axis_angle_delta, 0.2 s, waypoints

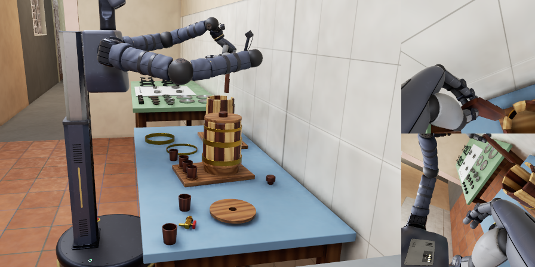R 485 -197 447, -91 42 0, 40 87 -30, 54, tips 15 12 124, 24 81 126, 7 81 125, -10 40 66, -21 39 59. L 665 143 401, -8 -15 -98, -98 -15 10, 5, tips 15 -35 125, 24 -54 126, 6 -54 125, -10 -43 56, -22 -42 51. Base. Camera 117 -1744 559, 20 94 -27, 98 -20 2

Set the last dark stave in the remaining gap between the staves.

right position: -0.2 -0.3 0.8; rotation: 0.60 0.69 0.39 0.2; gripper: 5.5; thumb: 0.0 0.0 0.0; index: 0.0 0.0 0.0; middle: 0.0 0.0 0.0; ring: 0.0 0.0 0.0; little: 0.0 0.0 0.0
left position: 3.1 1.2 -3.2; rotation: 0.35 -0.13 0.93 8.0; gripper: 0.0; thumb: 0.5 -2.4 -0.9; index: -0.4 1.4 -0.6; middle: 0.0 0.9 -0.5; ring: 0.0 0.0 0.0; little: 0.0 0.0 0.0
base: 0.0 0.0 0.0
